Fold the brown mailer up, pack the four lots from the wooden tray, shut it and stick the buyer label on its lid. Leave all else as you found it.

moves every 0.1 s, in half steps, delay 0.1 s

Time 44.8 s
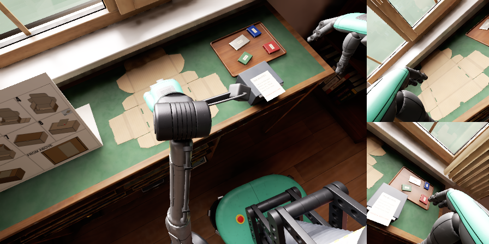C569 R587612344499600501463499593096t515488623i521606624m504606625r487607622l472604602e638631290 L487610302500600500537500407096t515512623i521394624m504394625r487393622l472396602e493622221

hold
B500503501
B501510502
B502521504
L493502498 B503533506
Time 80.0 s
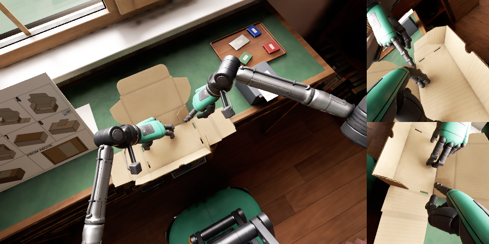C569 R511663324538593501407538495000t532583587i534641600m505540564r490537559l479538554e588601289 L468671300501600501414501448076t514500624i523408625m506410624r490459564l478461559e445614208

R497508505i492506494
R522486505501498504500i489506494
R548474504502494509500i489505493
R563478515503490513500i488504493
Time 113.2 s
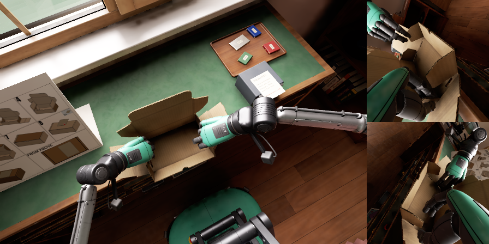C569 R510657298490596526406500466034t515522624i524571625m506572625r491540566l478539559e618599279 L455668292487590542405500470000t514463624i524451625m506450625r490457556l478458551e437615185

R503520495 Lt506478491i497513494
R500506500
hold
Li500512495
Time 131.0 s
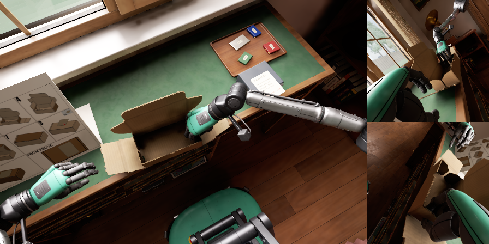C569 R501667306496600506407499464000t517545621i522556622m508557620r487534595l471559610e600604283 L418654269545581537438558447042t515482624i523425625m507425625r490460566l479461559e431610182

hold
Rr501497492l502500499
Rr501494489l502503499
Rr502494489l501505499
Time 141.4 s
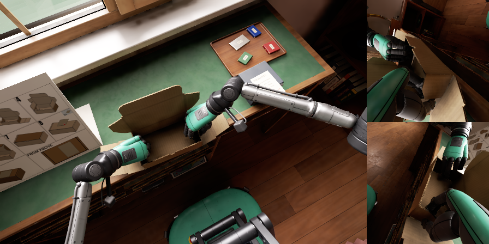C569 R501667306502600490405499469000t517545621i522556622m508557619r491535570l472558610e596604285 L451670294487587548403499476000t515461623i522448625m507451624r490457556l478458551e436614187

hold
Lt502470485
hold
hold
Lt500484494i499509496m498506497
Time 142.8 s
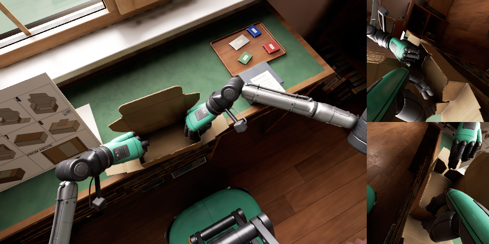C569 R501667306501600491405498469000t517545621i522556622m508557619r491535573l472558609e596604285 L451655291491591540404503472019t515471624i522436625m508438625r490459559l479460553e432610186

L483450480469486476500t500505500m499493500r500500504l500500502
L476454481473486473500m499497500l501500502
L461462481479488468500i501499500r500500502
L445468484485490466500l500500502
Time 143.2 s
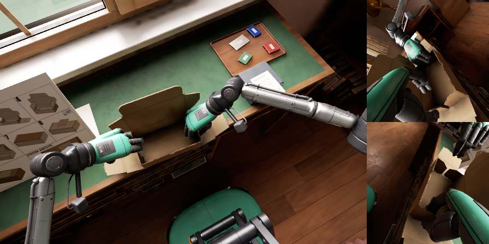C569 R501667306501600491405498469000t517545621i522556622m508557619r491535573l472558609e596604285 L448644285506598519409513460041t515481624i523425625m507425625r490460565l479461557e428606188

L434480480492490465500l500500502
L430490478497490466500
L427504472506488466500
L426516471513484468500
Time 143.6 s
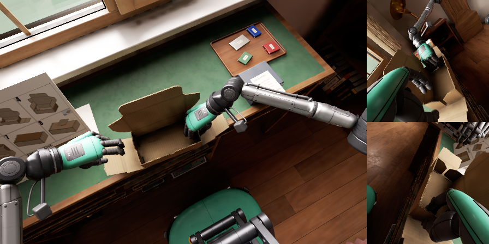C569 R501667306501600491405498469000t517545621i522556622m508557619r491535573l472558609e596604285 L436640280528595516418533454041t515482624i524425625m507425625r490460566l478461559e427605187

L427538469515482474500
L430558470513484478500
L434574471511484483500
L438576476511484485500
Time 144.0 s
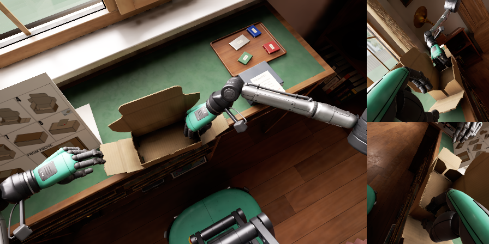C569 R501667306501600491405498469000t517545621i522556622m508557619r491535573l472558609e596604285 L424646275541587528429550450041t515482624i524425625m507425625r490460566l478461559e429607184

L460554484506490492500
hold
L497504503
L498502504498500501500
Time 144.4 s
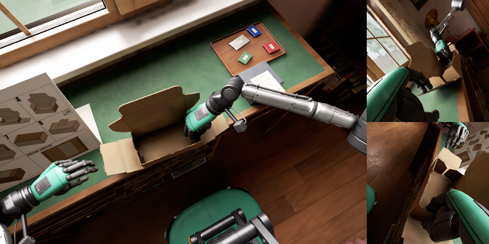C569 R501667306501600491405498469000t517545621i522556622m508557619r491535573l472558609e596604285 L416656271545582536437557448041t515482624i524425625m507425625r490460566l478461559e430608187

L498502504
hold
hold
L495532509
L496558517
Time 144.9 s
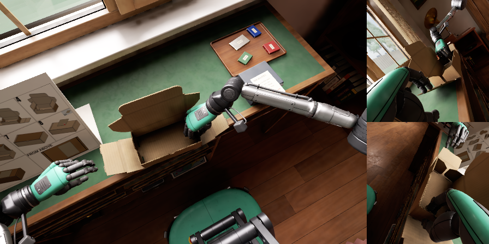C569 R501667306501600491405498469000t517545621i522556622m508557619r491535573l472558609e596604285 L415656271544582536437557448041t515482624i524425625m507425625r490460566l478461559e430608188

L510558521
L524536519500502500500
L530508514
L529490512
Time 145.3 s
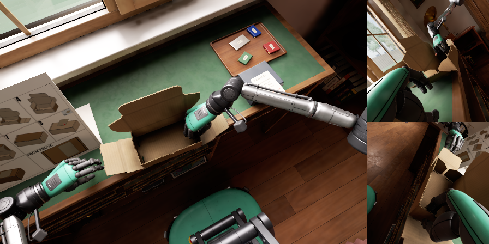C569 R501667306501600491405498468000t517545621i522556622m508557619r491535573l472558609e596604285 L417666274545582536437557448041t515482624i524425625m507425625r490460566l478461559e432609195

L526476515498504501500
L528474518500508500500
L532470520500516500500e495492509
L536470522499522498500e494488524
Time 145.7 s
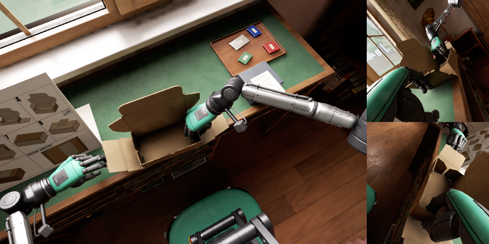C569 R501667306501600491405498469000t517545621i522556622m508557619r491535573l472558609e596604285 L423662277545582534435557450041t515482624i524425625m507425625r490460566l478461559e433610192

L536466527499526498500
L539468528499526498500
L542472528500522500500
L545480525500518500500
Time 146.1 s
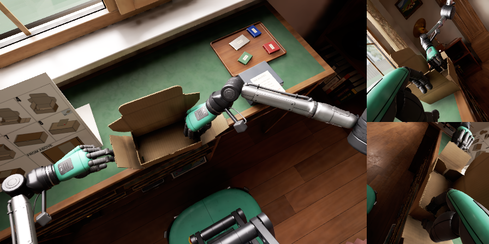C569 R501667306501600491405498469000t517545621i522556622m508557619r491535573l472558609e596604285 L431655281551582526428557461041t515482624i524425625m507425625r490460566l478461559e432608198

L549490524
L551496523500506500500
L553504523
L552506524
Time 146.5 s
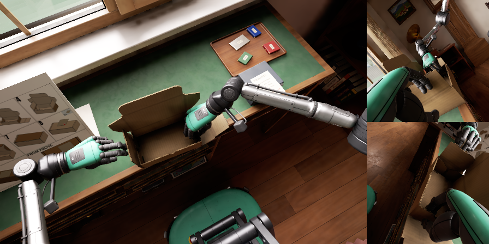C569 R501667306501600491405498469000t517545621i522556622m508557619r491535573l472558609e596604285 L441652285553582522425557467041t515482624i524425625m506425625r490460566l478461559e435609201

L551516523
L545524520
L530520514
Li500496500
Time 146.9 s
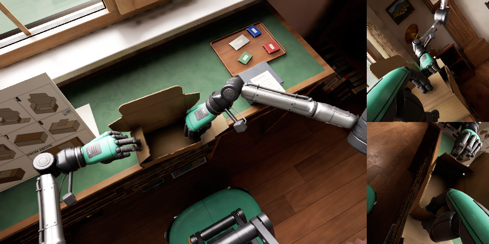C569 R501667306501600491405498469000t517545621i522556622m508557619r491535573l472558609e596604285 L450655289553582522424557468040t515482624i524428625m507425625r490460566l478461559e438612201

Li500496500
hold
Li500500501
L503510503497500505500i500501500
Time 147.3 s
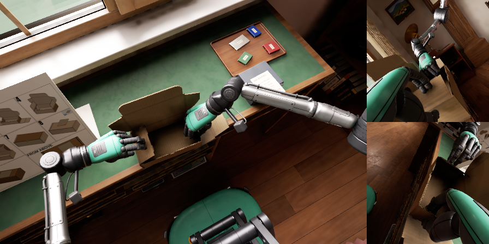C569 R501667306501600491405498469000t517545621i522556622m508557619r491535573l472558609e596604285 L452656289553582522425557468042t515482624i524423625m507425625r490460566l478461559e439612202

L508518506492500515500
L514524507488500523500
L514522507489500527500i500501500
L511518507488500529500e487494490
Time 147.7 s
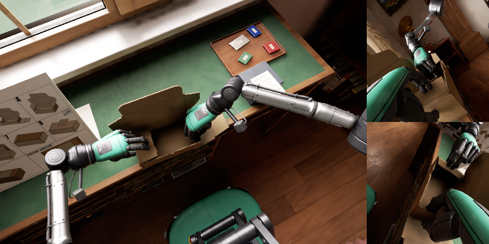C569 R501667306501600491405498469000t517545621i522556622m508557619r491535573l472558609e596604285 L453659290544588518419547465042t515482624i524425625m506425625r490460566l478461559e439612201

L508514506488500529500e485490494
L505512506487500532500m499499501
L505508506487500532500
L504508505489500525500
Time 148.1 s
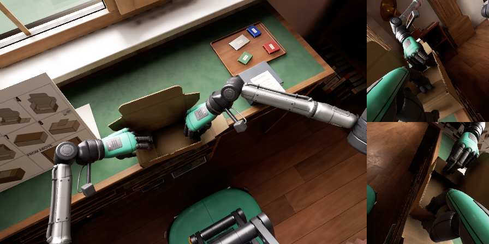C569 R501667306501600491405498469000t517545621i522556622m508557619r491535573l472558609e596604285 L455662290521597509410523462042t515482624i524425625m506424626r490460566l478461559e436611200

hold
L500504503
Lm501501500
hold
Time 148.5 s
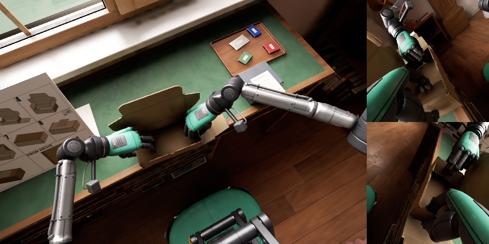C569 R501667306501600491405498469000t517545621i522556622m508557619r491535573l472558609e596604285 L455662290516598506409518461042t515482624i524425625m505424626r490460566l478461559e436610200

L500504503498500501500
L501508504495500509500
L503514503491500518500
L504516505491500523500
L503516503490500522500m500501500
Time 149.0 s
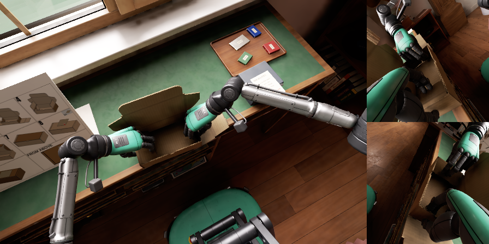C569 R501667306501600491405498469000t517545621i522556622m508557619r491535573l472558609e596604285 L455663290511599504409511461042t515482624i524425625m506424625r490460566l478461559e435610201

L501510504493500514500
hold
hold
hold
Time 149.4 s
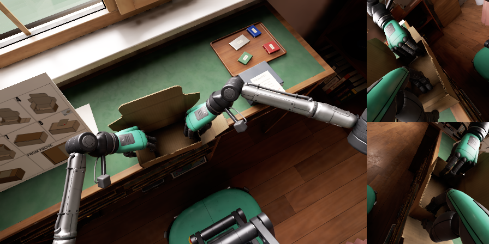C569 R501667306501600491405498469000t517545621i522556622m508557619r491535573l472558609e596604285 L455665290501600499408500461042t515482624i524425625m507425625r490460566l478461559e435609203

L497502503t500495500i500505500
L496498501
L493498501t501500500i499500500
L493500501t501494499i499503499m500505499r500500499l501500499
L492502499m500504499r500500498
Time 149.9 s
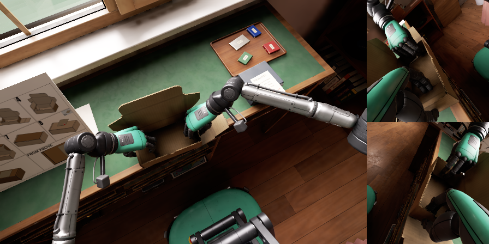C569 R501667306501600491405498469000t517545621i522556622m508557619r491535573l472558609e596604285 L455664290501600499408501461039t515479624i524427626m507424626r490460566l478461559e435609202

L492502499t500494499i500504500m500505499l500500498
L492502499i500504500m500505499
L493502501r500499499
L492502499t500496499i500504499m499504499
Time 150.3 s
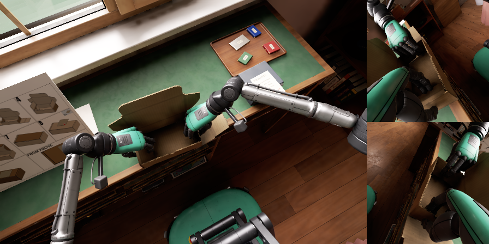C569 R501667306501600491405498469000t517545621i522556622m508557619r491535573l472558609e596604285 L453664290501600499408501461031t515474623i523429625m507427625r490460564l478461557e435609202

L492502499m499504499
L492502499i500504499r500500499
L492502499
hold
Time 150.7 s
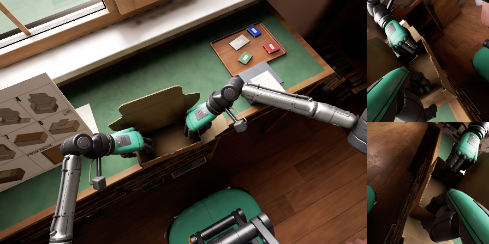C569 R501667306501600491405498469000t517545621i522556622m508557619r491535573l472558609e596604285 L453664289501600499408501461026t516471623i524430625m506429625r490459563l478461557e434609202

hold
hold
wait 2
R498502501500500500500 L498502501
hold
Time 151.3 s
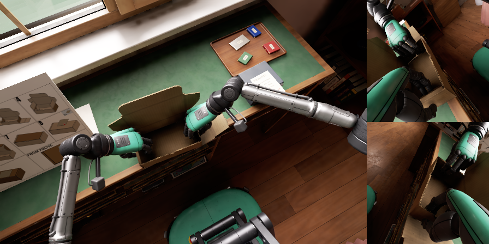C569 R501667306501600491405498469000t517545621i522556622m508557619r491535573l472558609e596604285 L452664289501600499408501461026t516471623i524430625m506429625r490459563l478461557e434609201

Lm500503500
Rr499495500l501496500 L498500501t500499500i500502500
R501504502r499493498l501495500
Rr498493498l501494499 Lt500498500
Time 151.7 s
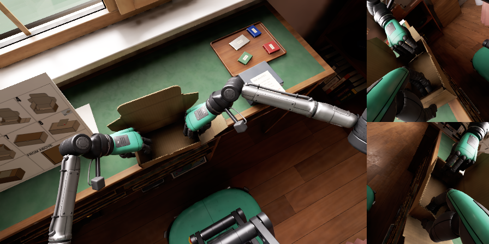C569 R501667306500600492405498469000t517545621i522557622m508557619r490533576l473557610e596604285 L452664289501600499408501461024t516471623i524432625m506431625r490459563l478461557e434609201

Rr499495500 Li500502500m500502499
Rr501500506l501497498 Lt500498500
R504506499497502497500r502502509l501500498 Lt500498500i500503500m500503500
R507516499493502495500r502505511l501502499 L498498501501500502500t500497500m500503500
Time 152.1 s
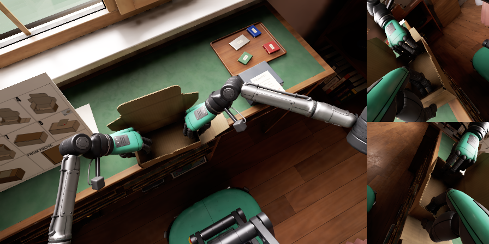C569 R501667306501600491405498468000t517545621i522557622m508557619r490528577l473555609e596604285 L452664289501600499408501461024t516470623i524432625m506431625r490459563l478461557e434608201

R509522498491502492500r501506511l501503500
R509524498r500506511l500503501 L497498503t500495499i499504499m500504499
Rr499506511 Lt500494499i499505499m500505499l501500499
Rr497506511l499499501 Lt501493499i499506499r500500499
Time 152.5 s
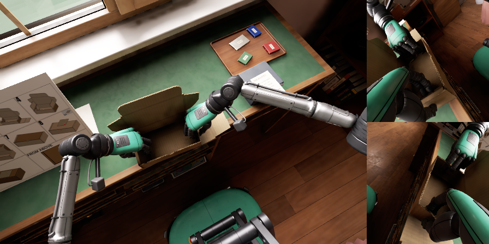C569 R501667306502599490405499469000t517545621i522557622m508557619r493528580l474559609e595604285 L452664289500600500408500461022t515470623i524433625m506432625r490459563l478461557e434608201

Lt501492498i499506499m500505498
Lt501490497i500506499m500506498
Lt501488496i500507498m500506498l500499499
Lt501488496r500499499
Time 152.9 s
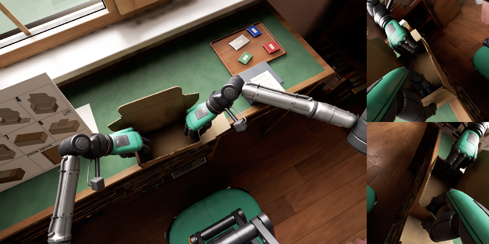C569 R501667306502599490405499470000t517545621i522557622m508556619r491528581l473558610e596604285 L452664289500600500408500461017t516468623i524436625m506436624r490459562l479461556e434608201

L498502504t501487496i499506498m500505499
Lt501486496i499506499r500500499l500500499
Lt501485495i499507498m500506498r500500499
Lt501484495i499508498m499507498
Lt501482494i499509497m499508497
Lt501481493r500500499
Lt502480493i498510497m500509497l500500499
Rr501505510l500498499 Lt502479492
Rr501507511l500496498 Lt502477491i498510497m500509496r500499499
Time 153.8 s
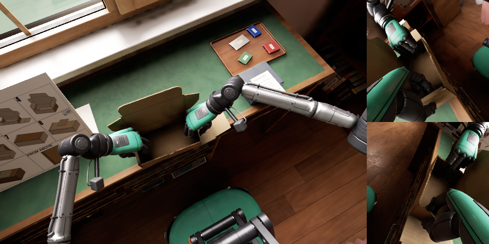C569 R501667306502599490405499470000t517545621i522557622m508556619r491528581l473558610e596604285 L451664289500600500408500461013t516466623i523438625m506438625r490459560l478460554e434608201

R504524499l500496498
Rr499507511l500496498 Lt503475490i498511496m499510495l501499499
Rr497506511l501496499
Rl502496500 L500502506t503473488i498512495m499511495r500500499
hold
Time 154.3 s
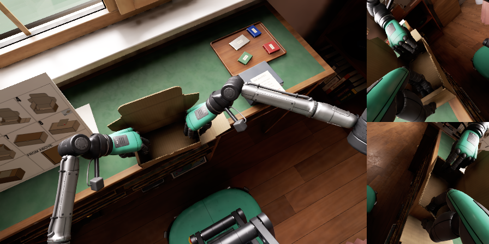C569 R501667306502599490405499469000t517545621i521557622m508556619r493528582l472557609e596604285 L451664289500600500408500461013t515466623i523438625m506438625r490458559l479459553e434608201

Lt504471487i499513496m500512495l500500499
hold
Lt504470486i498514495m500513494r499499499
Lt503469485i498515494m499514494
Lt504468484r500499499
Lt504467483m499515493r500500499
hold
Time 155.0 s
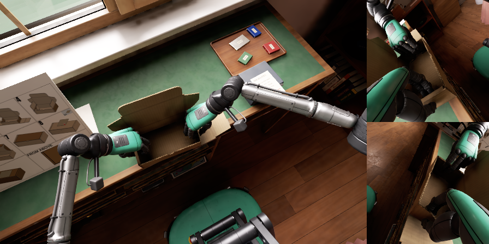C569 R501667306502599490405499469000t517545621i521557622m508556619r491528582l473557610e596604285 L451664289500600500408500461012t516466623i524439625m506438625r490457557l479459552e434608201

L501502504t504465482i497516494r500500499l500499499
hold
hold
hold
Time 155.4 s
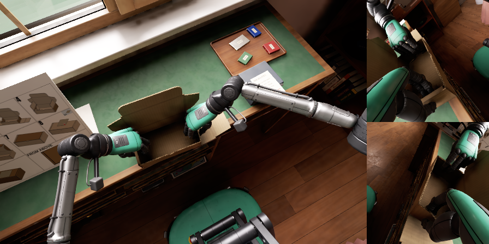C569 R501667306502599490405499469000t517545621i521557622m508556619r491528582l473557610e596604285 L451664289500600500408500461012t516466623i524439625m506438625r490457556l478458551e434608201

hold
L501510504t502476490i498510496m499510496
L501518504t500494498i499502499m500502499
L501522504t500501500i500499500m500499500
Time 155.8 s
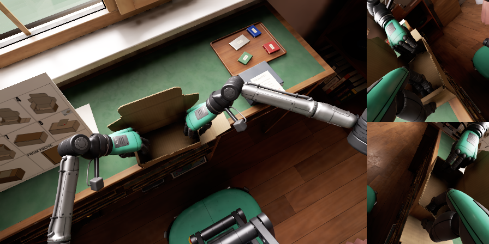C569 R501667306502599490405499470000t517545621i521557622m508556619r491528582l473557610e596604285 L451664289500600500408501461012t516466623i524439625m506438625r490457556l478458551e434608201

L501524504
L500524503
L497520503t500494499i499501500m500501500r500502509l501503508
L498518501t501485496i499506498m500505498r500502507l501503506
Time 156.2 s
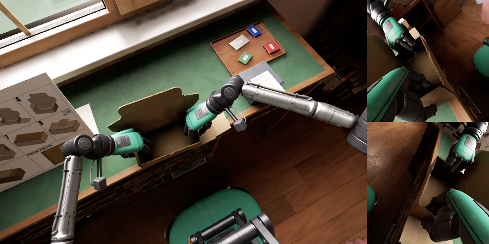C569 R501667306502599490405499469000t517545621i521557622m508556619r491528582l473557610e595604285 L452667290500600500408501461018t515470624i524437625m506436625r490457557l478458551e435609202

L498520501t502476492i498511496m500510496r500501502l500501502
L498522501t503472490i498513496m500512496r500500497l500500498
L496524501t503472489m499512496l501499498
L497526500t503471489i498512496r500500497l501499498
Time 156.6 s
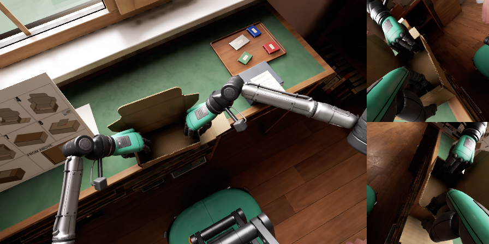C569 R501667306502599490405499469000t517545621i521557622m508556619r491528583l473557610e595604285 L452667290501600501408501461016t515469624i524438625m506437624r490459560l479460555e435609202

Lt503472489l500499498
Lt503473490i498511496m500511496r500499497l500500498
Lt503474491i498510497l500499498
hold
Lt502476492i499509497m499509497r499499499
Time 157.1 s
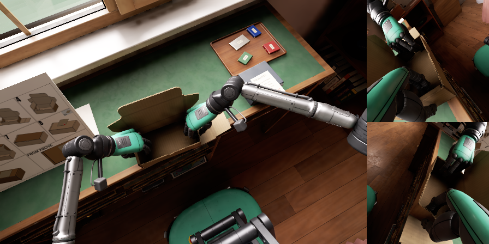C569 R501667306502599490405499469000t517545621i521557622m508556619r491528583l473557610e595604285 L452667290501600501408501461016t515469624i523438625m507437624r490458557l479459552e435609202

L497530500t502477492l500499499
L496532501r500499499
L496532501
Lt502475491i498510497m499510497
Lt503473490i498511497
Lm500511497
Lt503472490
L496534501t503473490
L496538498t502474490
L496538498t502475491i498510497m499510497
L496538498i498509497
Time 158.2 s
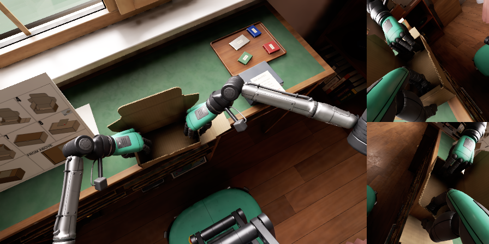C569 R501667306502599490405499470000t517545621i521557622m508556619r491528583l473557610e595604285 L452668290501600502408502461017t516470624i523439624m506437624r490457556l478458551e436609202

Lt502476492m499509497
hold
Lt502474491i499510497m499510497
L494534500t504464484i498515495m499515494
L494526500497500500500t504462482i498516494m499516493
L493522501t505461482i497516494
L493516501499500498500
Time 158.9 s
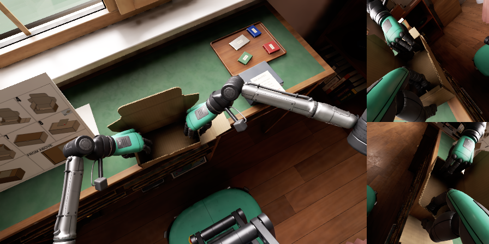C569 R501667306502599490405499469000t517545621i521557622m508556619r491528583l473557610e595604285 L452668290501600502408502461016t515469624i524439624m506438624r490457556l478458551e436609202

L496512501499500496500
L497510503500498494500
L497508503500498494500
L494506502501498492500
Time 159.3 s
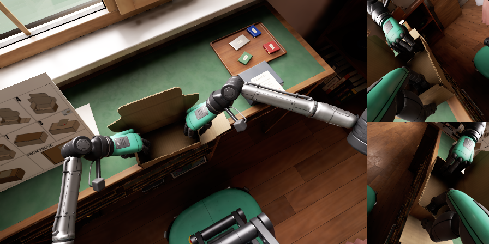C569 R501667306502599490405499469000t517545621i521557622m508556619r491528583l473557610e595604285 L451668290503600502408504461011t515467624i523442623m506441623r490456556l478458551e436609202

L493506501503498487500
L493506501504498486500
L493506501504498489500
hold
